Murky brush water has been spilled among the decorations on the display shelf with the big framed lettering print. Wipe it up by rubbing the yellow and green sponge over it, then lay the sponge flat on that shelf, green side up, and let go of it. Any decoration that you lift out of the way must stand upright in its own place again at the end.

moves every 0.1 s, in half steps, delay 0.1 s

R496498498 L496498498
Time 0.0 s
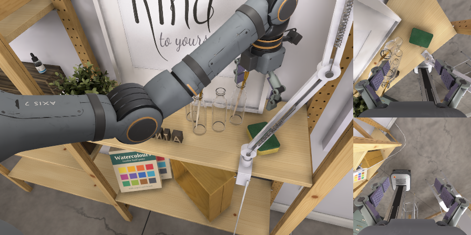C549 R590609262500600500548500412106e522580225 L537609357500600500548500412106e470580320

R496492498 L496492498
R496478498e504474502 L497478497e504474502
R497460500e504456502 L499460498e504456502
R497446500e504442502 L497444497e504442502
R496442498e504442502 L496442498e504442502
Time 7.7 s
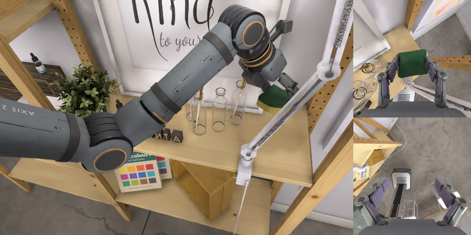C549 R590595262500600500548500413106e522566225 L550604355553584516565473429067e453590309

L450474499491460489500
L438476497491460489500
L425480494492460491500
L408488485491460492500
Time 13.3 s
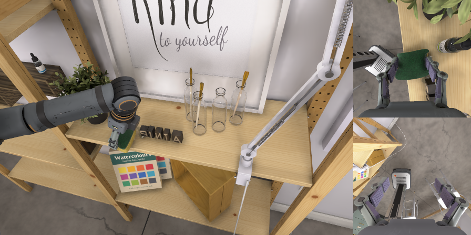C549 R589595263500600500548500413106e523566225 L440648360466593515536498593068e384591322

L512500534
L509500536
L494500521
L477502498
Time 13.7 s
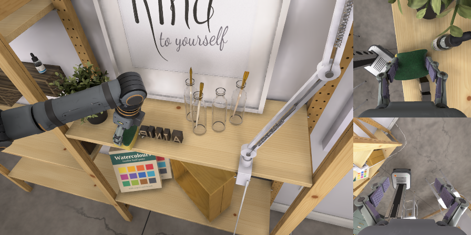C549 R590595262500600500548500412106e523566225 L442648365465593515536499593068e387591325

L465502482
L461502478
L474502490
L493502504
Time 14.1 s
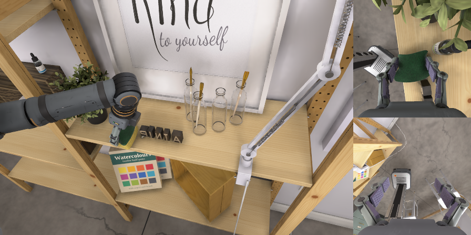C549 R590595263500600500548500412106e523566225 L438648362466593515537498593068e380586327

R497498497 L509502514
L514502517
L520502518
L523502515
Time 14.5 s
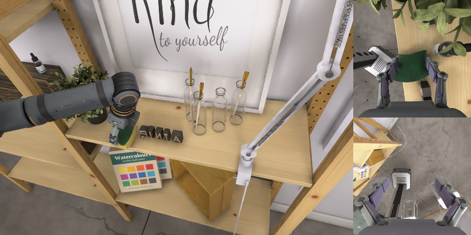C549 R590595262500600500548500413106e523566225 L439648365466593515536499593068e384588327

L526502513
L524500511
L519500508
hold
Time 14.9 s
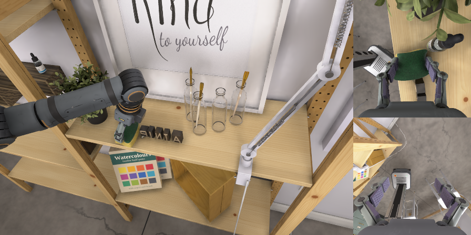C549 R590595262500600500548500413106e523566225 L443648367465593515536499593068e389592325

hold
R497498500
hold
L502502499
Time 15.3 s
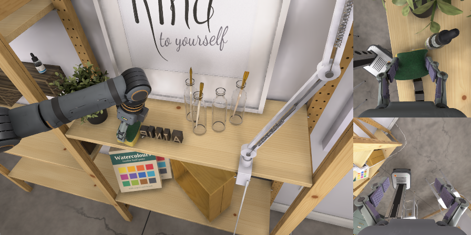C549 R590595262500600500548500412106e523566225 L444648367465593515536499593068e390592325

L507502496
L513500494
L513500494
L506502495
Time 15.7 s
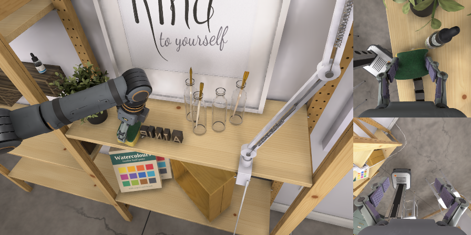C549 R589595263500600500548500413106e523566225 L445648366465593515536499593068e391593324

L489502496
L474502493
L467500478
L468502461
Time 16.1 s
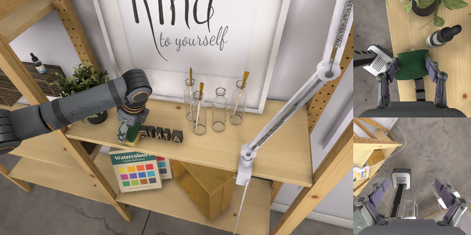C549 R590595263500600500548500413106e523566225 L444648366466593515536498593068e387591325

L474502449
L481502448
L494502458
R499498496 L506502472
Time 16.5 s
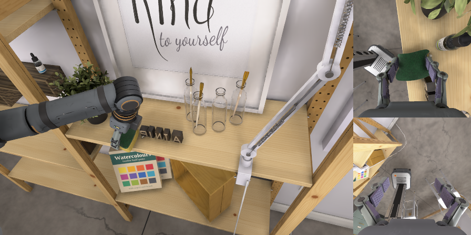C549 R589595263500600500548500413106e522566225 L440648358466593516537497593068e382591321

L509502485
hold
hold
hold
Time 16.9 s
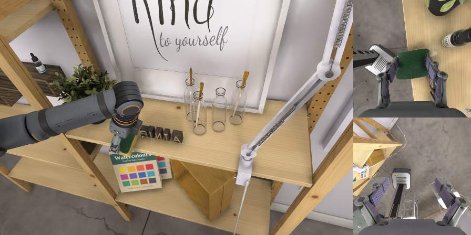C549 R590595263500600500548500413106e523566225 L441648356466593516536497593068e384593319

hold
L510502490
L520502486
L527502486
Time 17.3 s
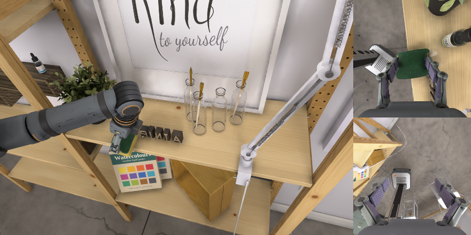C549 R589595263500600500548500413106e523566225 L442648356466593516536498593068e386595317

L528502490
L519502492
L507502496
L487500500
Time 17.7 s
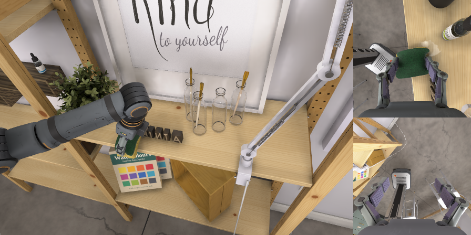C549 R590595262500600500548500413106e523566225 L446648354465593515536498593068e390597314

L468500505
L459500513
L461500522
L478500539
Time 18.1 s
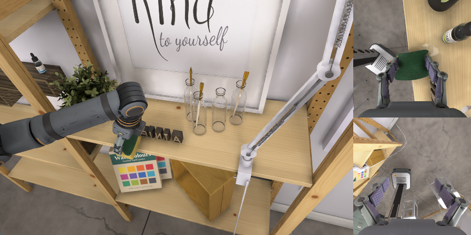C549 R590595262500600500548500412106e523566225 L442648356466593516537498593068e383592320

L495500551
L507500553
L511502545
L512502540
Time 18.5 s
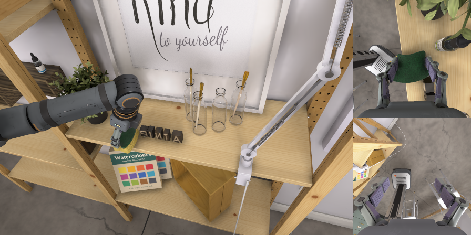C549 R589595262500600500548500413106e523566225 L441648363466593514536499593068e386590325

L512504534
L511502522
L506502511
L502500499
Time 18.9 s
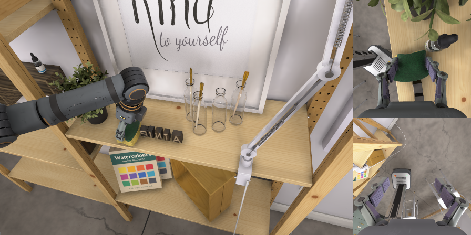C549 R590595262500600500548500413106e523566225 L443648368465593514536499593068e389591326

L498502491
L498502491
hold
hold
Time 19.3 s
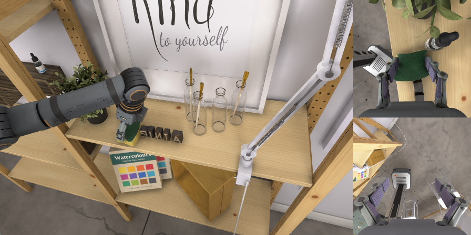C549 R590595262500600500548500413106e523566225 L443648367466593515536499593068e389591325

hold
L499498498
hold
hold
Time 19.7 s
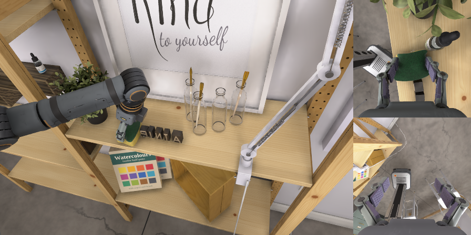C549 R590595262500600500548500413106e523566225 L444648367466593515536498593067e389591326

hold
L497500500500500500539
hold
hold
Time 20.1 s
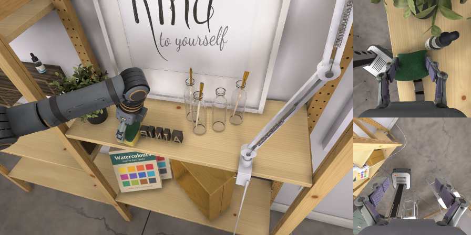C549 R590595262500600500548500413106e523566225 L443648367465593515536499593069e389591326

hold
L499500498
hold
hold
